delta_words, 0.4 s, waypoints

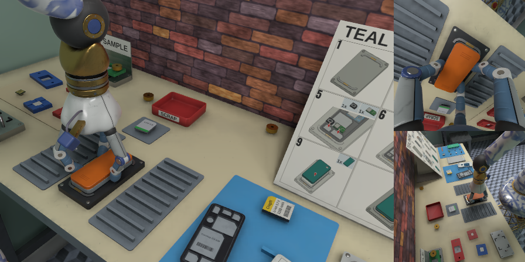R -145 384 437, 0 100 0, -83 0 56, 51, tips 0 -39 147, 25 18 145, -25 18 145. Base. Camera 407, 4 57 82, 100 -7 0

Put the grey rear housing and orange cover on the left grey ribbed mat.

R up 4 near 1 close 15t500517495i495487497m504485496 B500500500
